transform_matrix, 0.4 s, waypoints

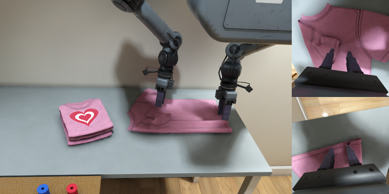R 284 -147 815, -24 0 -97, -97 0 24, 40. L 353 134 825, -26 11 -96, 90 -35 -28, 40. Base. Camera -527 294 1476, 81 -9 -57, -6 -100 6
right matrix: 0.001 -0.970 -0.241 0.284 -1.000 -0.001 0.000 -0.147 0.000 0.241 -0.970 0.815; gripper: 0.040
left matrix: 0.362 0.896 -0.257 0.353 0.932 -0.346 0.105 0.134 0.005 -0.278 -0.961 0.825; gripper: 0.040
base: 0.000 0.000 0.000

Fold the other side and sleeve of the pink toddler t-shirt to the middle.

right matrix: 0.003 -0.999 -0.036 0.278 -1.000 -0.003 -0.003 -0.147 0.003 0.036 -0.999 0.809
left matrix: 0.428 0.889 -0.163 0.374 0.903 -0.417 0.098 0.135 0.019 -0.190 -0.982 0.835
